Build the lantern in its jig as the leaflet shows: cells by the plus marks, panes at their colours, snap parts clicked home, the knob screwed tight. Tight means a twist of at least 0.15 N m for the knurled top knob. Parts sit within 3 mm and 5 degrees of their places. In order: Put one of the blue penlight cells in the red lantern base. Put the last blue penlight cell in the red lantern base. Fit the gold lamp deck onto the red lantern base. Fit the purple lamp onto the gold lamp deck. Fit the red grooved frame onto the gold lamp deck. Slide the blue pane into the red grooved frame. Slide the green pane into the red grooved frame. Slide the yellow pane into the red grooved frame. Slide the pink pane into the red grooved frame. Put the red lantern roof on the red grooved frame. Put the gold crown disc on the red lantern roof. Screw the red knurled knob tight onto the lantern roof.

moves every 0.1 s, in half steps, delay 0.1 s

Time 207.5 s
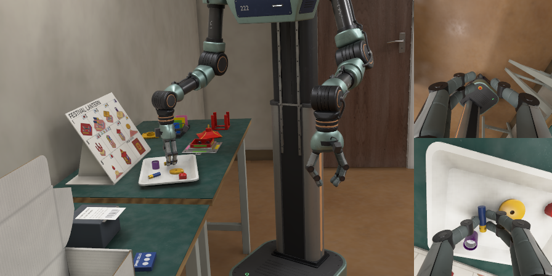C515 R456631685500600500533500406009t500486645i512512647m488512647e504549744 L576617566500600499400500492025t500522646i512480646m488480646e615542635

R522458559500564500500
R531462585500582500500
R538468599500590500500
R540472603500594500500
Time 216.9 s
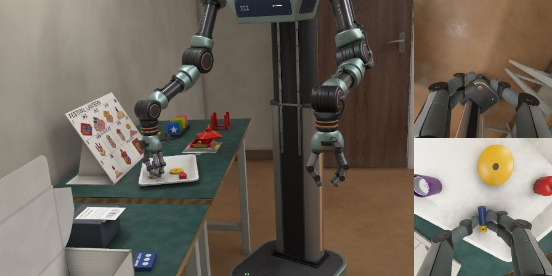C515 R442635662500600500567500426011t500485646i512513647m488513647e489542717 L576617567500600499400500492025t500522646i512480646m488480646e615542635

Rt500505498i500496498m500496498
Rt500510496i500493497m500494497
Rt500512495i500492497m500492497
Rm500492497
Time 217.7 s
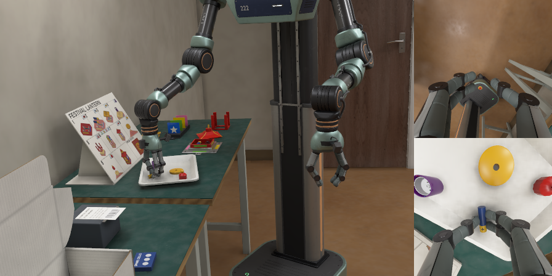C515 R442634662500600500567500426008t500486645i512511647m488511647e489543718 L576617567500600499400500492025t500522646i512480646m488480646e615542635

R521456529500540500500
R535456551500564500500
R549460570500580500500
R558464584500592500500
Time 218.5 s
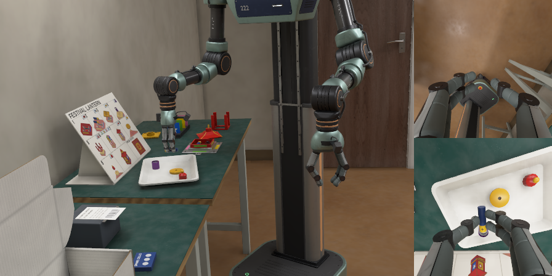C515 R460618686499600500476499403008t500486645i512511647m488511647e508549749 L576617567500600499400500492025t500522646i512480646m488480646e615542635

R564486593500598500500
R564490590500598500500
R562494589500596500500
R560498585500590500500
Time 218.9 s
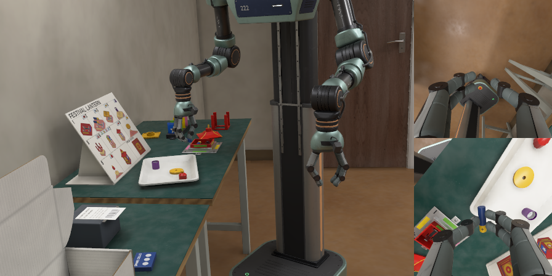C515 R473615706499600500418499443008t500486645i512511647m488511647e520544769 L576617567500600499400500492025t500522646i512480646m488480646e615542635

R554502576498580499500
R539504559498560499500
R528504541501542498500
R514502519501522498500
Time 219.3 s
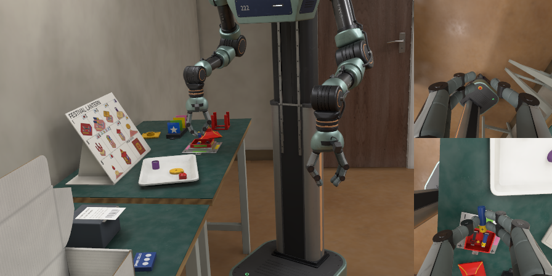C515 R485615721499600500400499497008t500486645i512511647m488511647e527534785 L576617567500600499400500492025t500522646i512480646m488480646e615542634

R503502507500508500500
hold
hold
R502498501 B499500499
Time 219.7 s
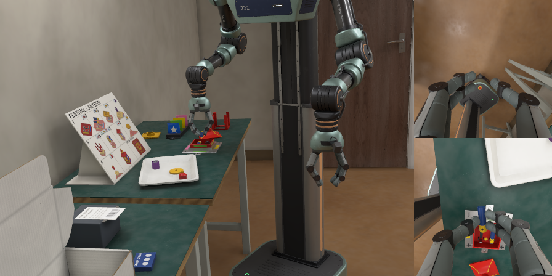C515 R486616724500600500400500507008t500486645i512511647m488511647e528533787 L576617567500600499400500492025t500522646i512480646m488480646e615542634

B494496489
B486491472
B479487457
B477486455
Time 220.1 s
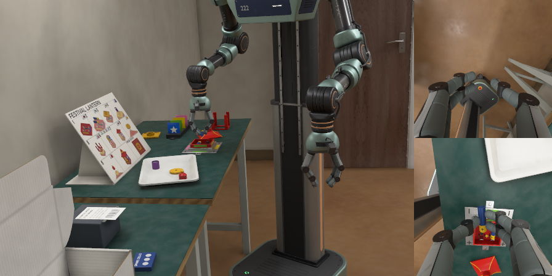C515 R487615729500600501401499510008t500486645i512511647m488511647e531533791 L571618568500600500400500496025t500522646i512480646m488480646e612542636

B481489464
B490494481
hold
hold
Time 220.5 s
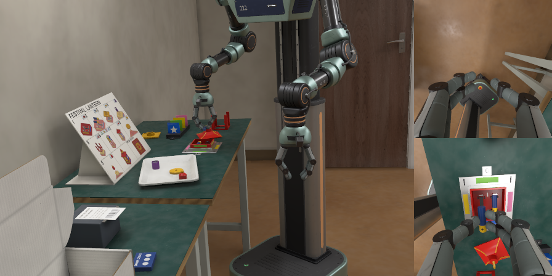C515 R490616749500600500402500521008t500486645i512511647m488511647e540533804 L557616581500600499400500506025t500522646i512480646m488480646e605542641

hold
hold
hold
hold
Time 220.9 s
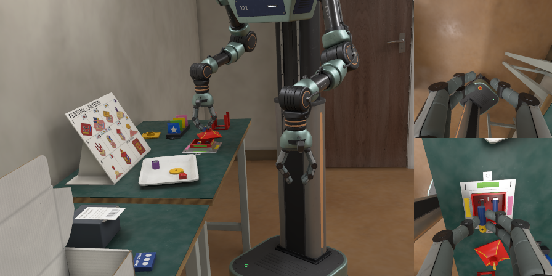C515 R490615745500600501402500520008t500486645i512511647m488511647e540533803 L557618577500600500400500506025t500522646i512480646m488480646e605542640

hold
hold
hold
R501512496
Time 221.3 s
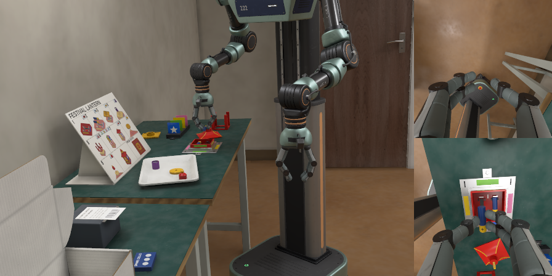C515 R490615747500600500402500520008t500486645i512511647m488511647e540533804 L557617579500600499400500506025t500522646i512480646m488480646e605542641

R502526497
R503532499
R502532501
R499528502
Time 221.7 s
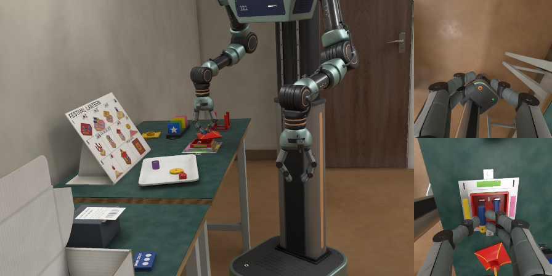C515 R490620746500600501402500520008t500486645i512511647m488511647e540534801 L557617579500600500400500506025t500522646i512480646m488480646e605542640

R502522501
R502514501
R500510500
hold
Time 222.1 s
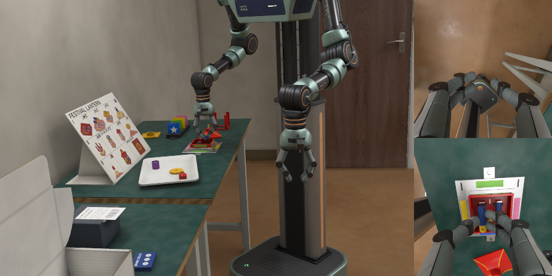C515 R490625746500600501402500520008t500486645i512511647m488511647e540536799 L557617579500600499400500506025t500522646i512480646m488480646e605542640

R501500503
hold
hold
hold
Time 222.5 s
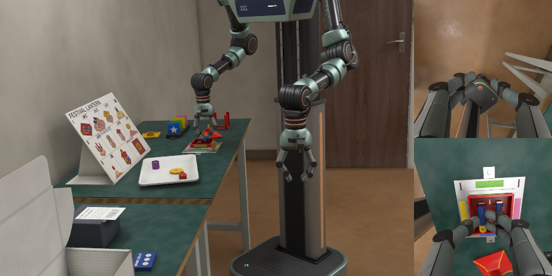C515 R490626746500600501402500520008t500486645i512511647m488511647e540536799 L557617579500600499400500506025t500522646i512480646m488480646e605542640

R501508503501500498500t500514494i500488495m500489496
R501516506t500515493i500487494m500488495
R501518506t500516493
R502518504t500512495i500490496m500491496
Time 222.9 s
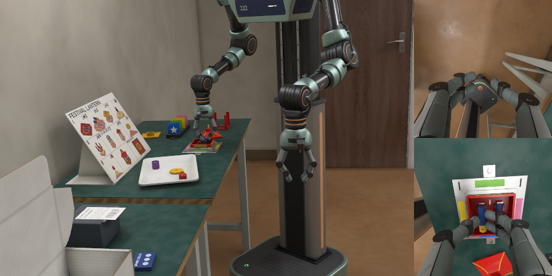C515 R490628747501600501402500520007t500487645i512511646m488511647e539536798 L557617579500600500400500506025t500522646i512480646m488480646e605542640

Rt500504499i500497499m500497499
R499502502t500499500i500501500m500501500
Rt500498500i500502500m500502500
R499498502t500497500i500503500m500503500
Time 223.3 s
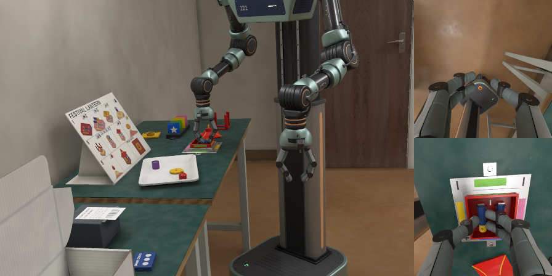C515 R490630747501600501402500520010t500485646i512512647m488512647e539537797 L557617579500600499400500506025t500522646i512480646m488480646e605542640

R502492501
R502488501t500505500i500495500m500495500
R503488502i500495500m500495500
R503490502497500501500i500494500m500495500
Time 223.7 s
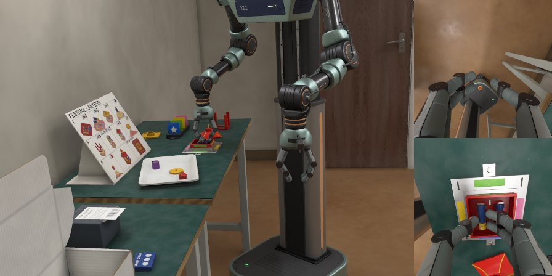C515 R490629747500600501402500520009t500486646i512512647m488512647e539537798 L557617579500600499400500506025t500522646i512480646m488480646e605542640

R503494502t500506500i500494500m500494500
Rt500505500i500495500m500495500
Rt500505500
Rt500504498i500496498m500496498
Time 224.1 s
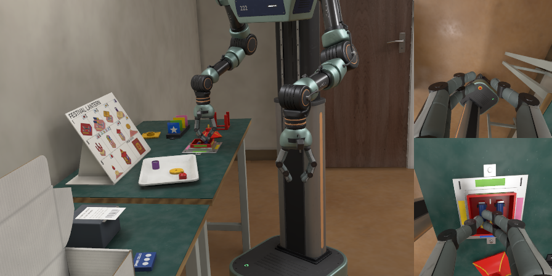C515 R490628747500600500402500520000t500492646i512505647m488506647e540536799 L557617579500600499400500506025t500522646i512480646m488480646e605542640

Rt500509495i500492496m500492496
Rt500513493i500489495m500489495
Ri500491496m500491496
R501504503t500504499i500497499m500497499
R501508503t500501500i500499500m500499500
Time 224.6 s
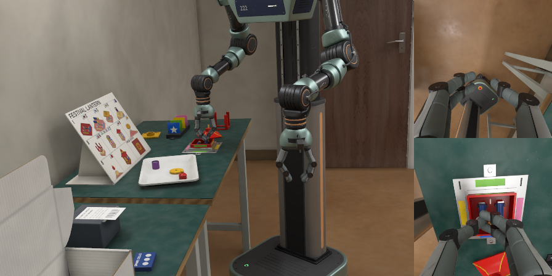C515 R490628747500600500402500520000t500496644i512502646m488502645e540536799 L557617579500600499400500506025t500522646i512480646m488480646e605542640

R502510501t500501500
R502514501i500499500m500499500
R503516502i500498500
R503518502t500504498i500496499m500497499
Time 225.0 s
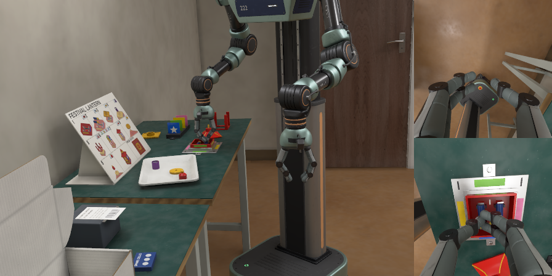C515 R490629747500600500402500520000t500495645i512503646m488503646e539536798 L557617579500600499400500506025t500522646i512480646m488480646e605541641

R503516502
R500500500500500500500
R502500501i500495498
hold
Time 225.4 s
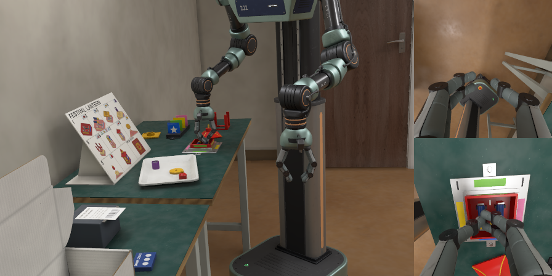C515 R490630747500600500402500520000t500495644i512504647m488504646e539537798 L557617579500600499400500506025t500522646i512480646m488480646e605542641

hold
hold
hold
R503486502500502500500
R500472507i500496498
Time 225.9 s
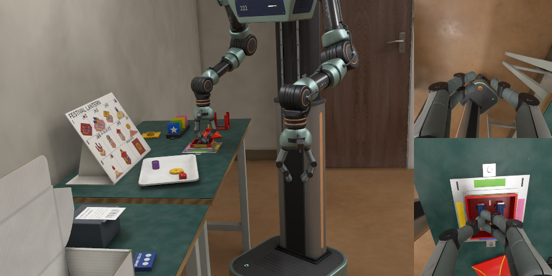C515 R490630747500600500402500520000t500495644i512504647m488503646e539536798 L557617579500600499400500506025t500522646i512480646m488480646e605542640

R482466522500508500500t500495500i500505500m500505500
R464468538498516499500t500481501i500520501m500520501
R442472559498522499500t500472501i500529501m500529501
R423474580500528500500t500475500i500526500m500526500
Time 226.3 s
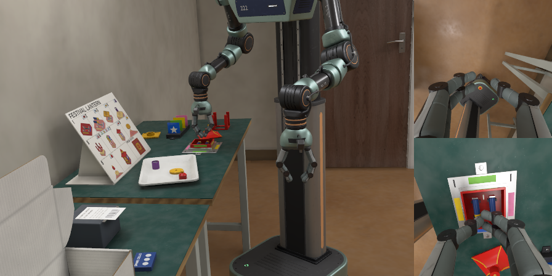C515 R486624750500600500404500527001t500490645i512508646m488508646e534533805 L557617579500600500400500506025t500522646i512480646m488480646e605542640

R414480586500530500500t500485500m500516500
R412486588500532500500
R410490588500532500500i500503500
R410492588500532500500
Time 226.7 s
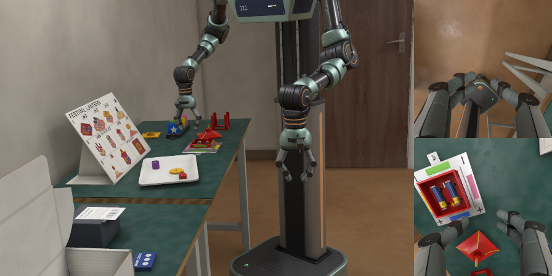C515 R469620768500600500412500547050t500466645i512533647m488533647e508518823 L557617579500600499400500506025t500522646i512480646m488480646e605542640

R409496590500532500500
R412500588500532500500
R411502589500532500500
R411506589499532502500
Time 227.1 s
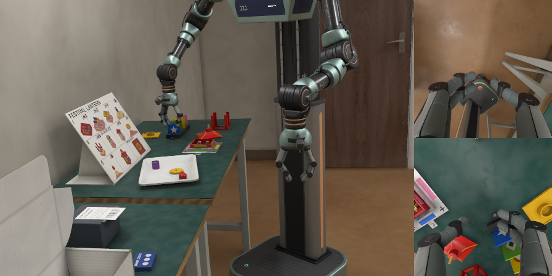C515 R449619787501600500425501567051t500465646i512534647m488533647e488504827 L557617579500600499400500506025t500522646i512480646m488480646e605542640

R416510586501530503500
R423514580502528501500
R437518566500524500500
R454518549500518500500
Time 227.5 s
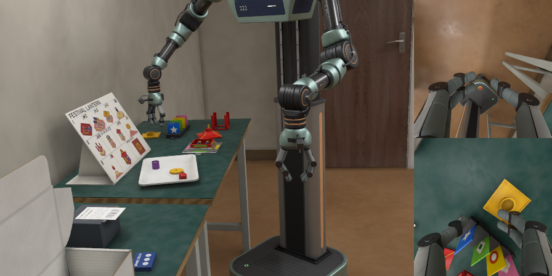C515 R430621806500600499442501582051t500465646i512534647m488533647e483506823 L557617579500600499400500506025t500522646i512480646m488480646e605542641

R469516534502514501500
R481512521502510501500
R491512513502506501500
R496510509
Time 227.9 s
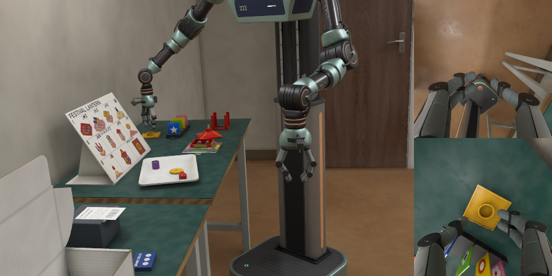C515 R422625814501600499452501588051t500465646i512534647m488533647e482514817 L557617579500600499400500506025t500522646i512480646m488480646e605542641

hold
hold
hold
hold
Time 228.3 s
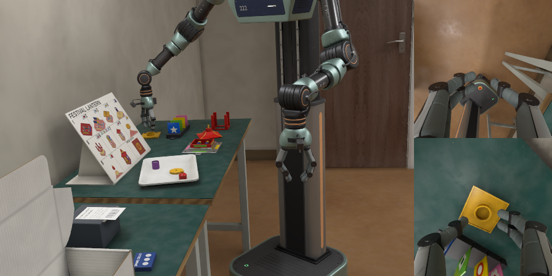C515 R422627815500600499453501588051t500465646i512534647m488533647e481516815 L557617579500600499400500506025t500522646i512480646m488480646e605542641

hold
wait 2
R504498498
hold
hold
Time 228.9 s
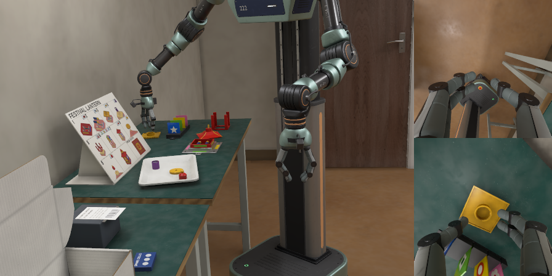C515 R422627815500600500453501588051t500465646i512534647m488533647e481516815 L557617579500600499400500506025t500522646i512480646m488480646e605542641

hold
R501512498
R501528498t500504500i500496500m500495500
R502534497502502501500t500505500i500495500
R501530498t500505500i500495500m500495500
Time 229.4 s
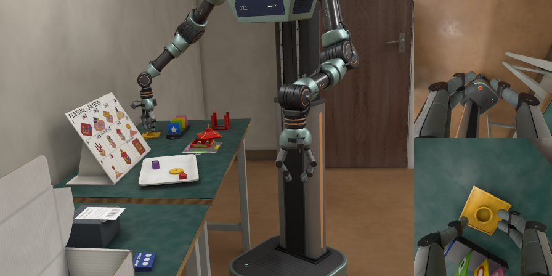C515 R422630814500600499453501588050t500466646i512533647m488533647e481519812 L557617579500600499400500506025t500522646i512480646m488480646e605542641

R503518499t500505500i500495500m500494500
Rt500505500i500495500m500494500
Rt500505500i500495500m500494500
Rt500505500i500495500m500494500
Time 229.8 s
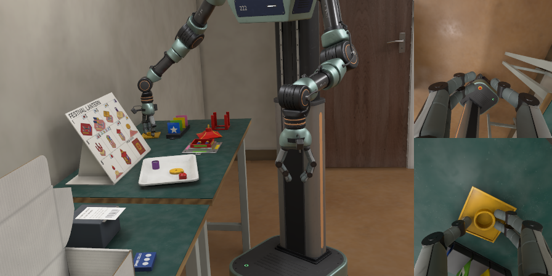C515 R422634814500600500454500589038t500472646i512527647m488526647e481523808 L557617579500600499400500506025t500522646i512480646m488480646e605542641

Rt500505500i500495500m500494500
Rt500500499i500495500m500499500
Rt500506498i500496499m500495498
Rt500516494i500489496m500487495
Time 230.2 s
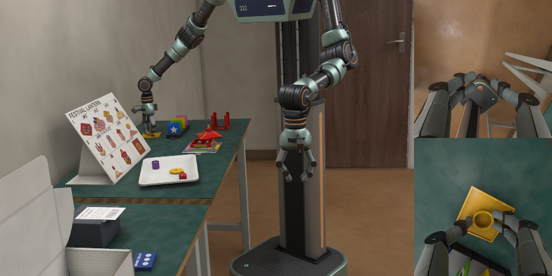C515 R422634814500600500453500589032t500474646i512523647m488523648e481523808 L557617579500600499400500506025t500522646i512480646m488480646e605542641

Rt500526490i500483494m500480493
Rt500528488i500481492m500479492
R502494501
R502478501499498502500i500481493m500479492
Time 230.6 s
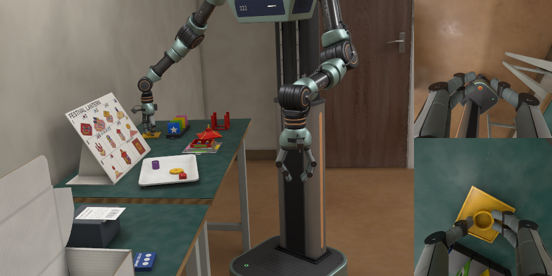C515 R422634814500600500454500589028t500476645i512522646m488522646e481523808 L557617579500600499400500506025t500522646i512480646m488480646e605542641

R503456499499494502500t500526489
R509432494500482500500
R515414486500470500500
R533420467500462500500
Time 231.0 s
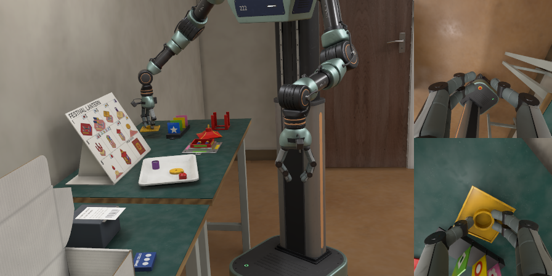C515 R422624813499600501445499584028t500476645i512522646m488522646e482514817 L557617579500600499400500506025t500522646i512480646m488480646e605542641

R554434447500460500500
R571454430498460499500
R582472416499456497500
R594486407499452497500
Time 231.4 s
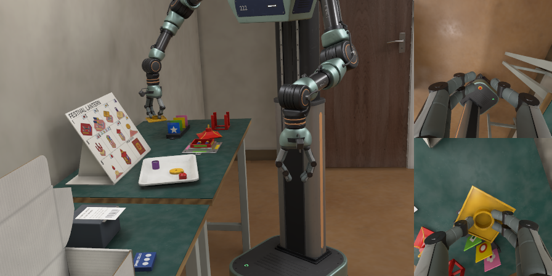C515 R434611801499600501423499564028t500476645i512522646m488522646e474489825 L557617579500600499400500506025t500522646i512480646m488480646e605542641

R598496405498450499500
R596502411498450499500
R595506408497450501500
R589508411499452502500
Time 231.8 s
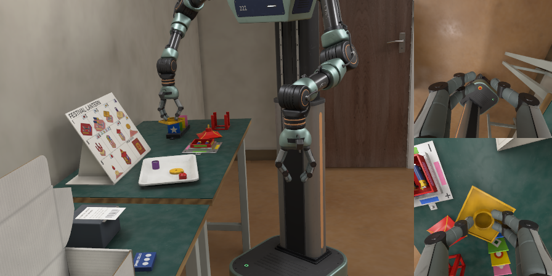C515 R454611781500600500405500531028t500476645i512522646m488522646e479492827 L557617579500600499400500506025t500522646i512480646m488480646e605542641

R587512409500452500500
R582514413500456500500
R582516416500456500500
R581518422500458500500
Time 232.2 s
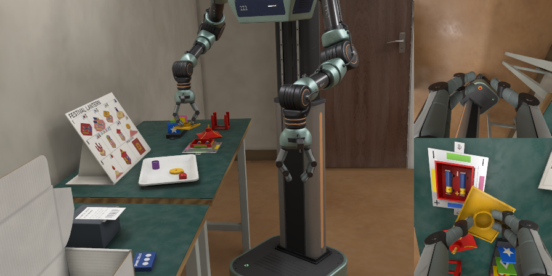C515 R472614762499600500400499497028t500476645i512522646m488522646e506517824 L557617579500600499400500506025t500522646i512480646m488480646e605542641

R568518433500464500500
R554518450500470500500
R536522469498480499500
R517524485498488499500
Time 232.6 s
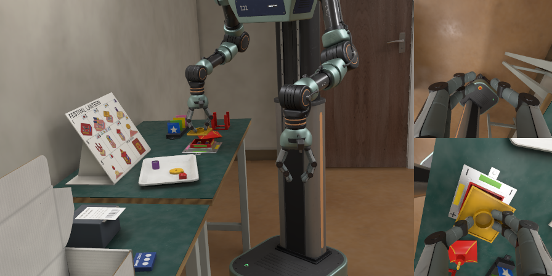C515 R485618749499600500404499473028t500476645i512522646m488522646e532532808 L557617579500600499400500506025t500522646i512480646m488480646e605542641

R505522496
R502516501
hold
hold
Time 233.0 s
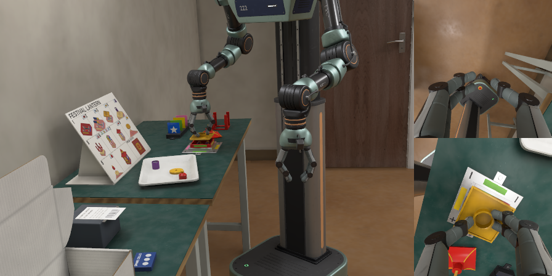C515 R486623747499600499405499469028t500476645i512522646m488522646e536535803 L557617579500600499400500506025t500522646i512480646m488480646e605542640

hold
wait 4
R501500503
hold
R499500502
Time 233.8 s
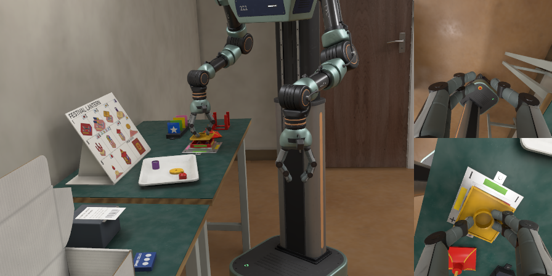C515 R486623747499600499405499469028t500476645i512522646m488522646e536535803 L557617579500600499400500506025t500522646i512480646m488480646e605542640

hold
hold
hold
R501504503502498501500
R501508503502496501500
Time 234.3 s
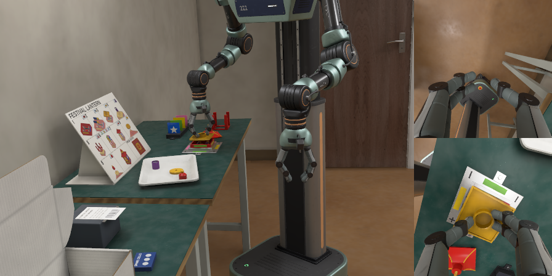C515 R486623747499600499405499469028t500476645i512522646m488522646e535535803 L557617579500600499400500506025t500522646i512480646m488480646e605542640

R502510501499494502500
R502510501499496502500
R501510503
R499510502
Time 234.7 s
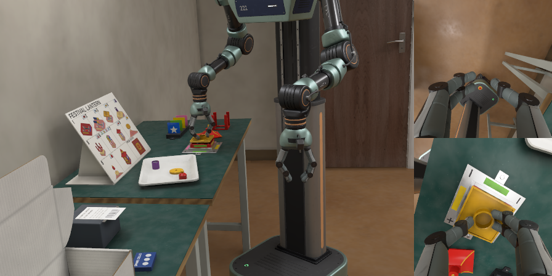C515 R486625748499600499406498466028t500476645i512522646m488522646e536535802 L557617579500600499400500506025t500522646i512480646m488480646e605542640

R502510501
R502510501
R501510503
R501514503
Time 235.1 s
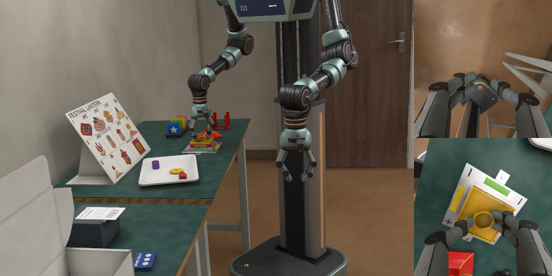C515 R486627748498600500406498466028t500476645i512522646m488522646e536536801 L557617579500600499400500506025t500522646i512480646m488480646e605542640

R501518503i500480492
R501522503
R501526503
R501528503
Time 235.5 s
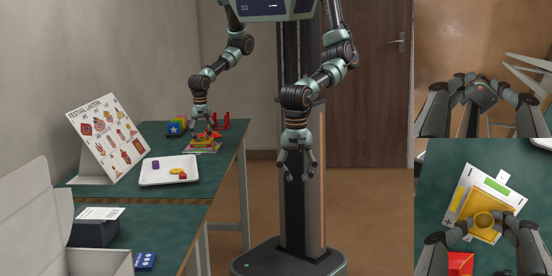C515 R486628748498600500406498466028t500477644i512522646m488522646e536536800 L557617579499600499400500506025t500522646i512480646m488480646e605541641

hold
R497500501
R499500502
hold
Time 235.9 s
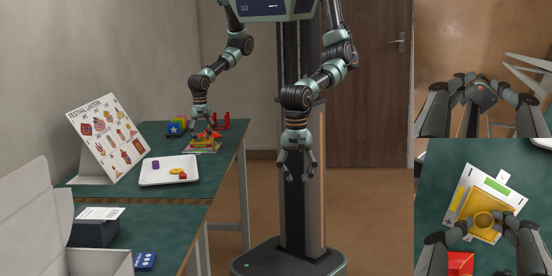C515 R486627748499600500406499466028t500476644i512522646m488522646e536536801 L557617579500600500400500506025t500522646i512480646m488480646e605542641

L502498501
hold
hold
R499500502
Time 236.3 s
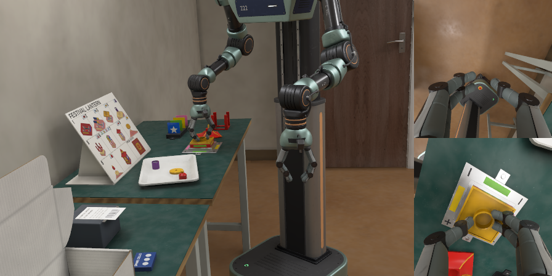C515 R486628748498600500406498466028t500477644i512522646m488522646e536536801 L557617579500600499400500506025t500522646i512480646m488480646e605542640

hold
hold
Ri500481494
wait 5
Rt500516495i500488497m500487497
Rt500503500i500498500m500498500
Rt500499500i500501500m500501500
R501500503t500498500i500502500m500502500
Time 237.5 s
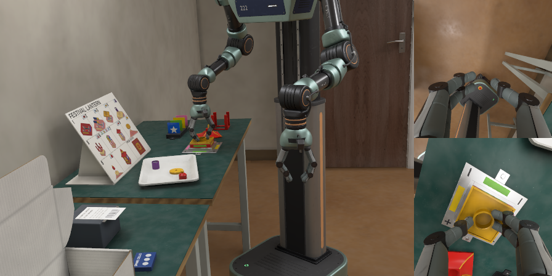C515 R486627748498600499406498466032t500475645i512523646m488523647e536536801 L557617579500600499400500506025t500522646i512480646m488480646e605542640

Rt500497500i500503500m500503500
Rt500496500i500504500m500504500
Rt500496500
Rt500496500m500504500
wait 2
R502494501t500498500
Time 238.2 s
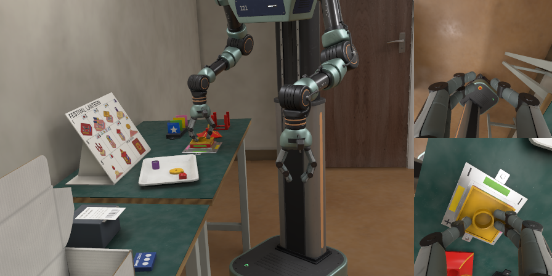C515 R486627748498600499406498466040t500471644i512527646m488528646e536536801 L557617579500600499400500506025t500522646i512480646m488480646e605542640

R502480501
R499470497500498500500t500500501i500502500m500501500
R492470490500492500500
R481474472500482500500i500502500m500501500
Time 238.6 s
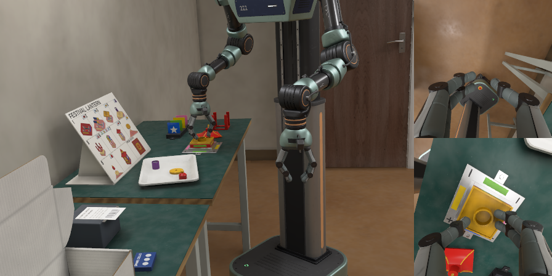C515 R486624747498600500406498466042t500469645i512528646m488529646e536535802 L557617579500600499400500506025t500522646i512480646m488480646e605542640

R462482447500472500500
R445490425500462500500
R433494410501454498500t500499500
R432496404501450498500
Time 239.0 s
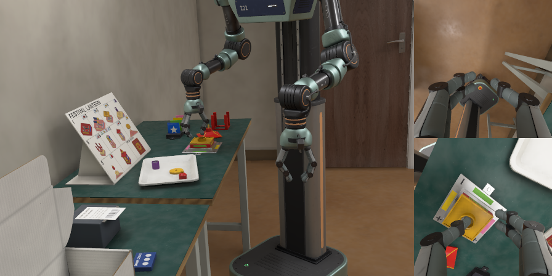C515 R478620737498600499415498448043t500470645i512529646m488529646e531541793 L557617579500600499400500506025t500522646i512480646m488480646e605542640

R429498402500450500500
R431500403500450500500
R429500402500448500500
R431500406500450500500
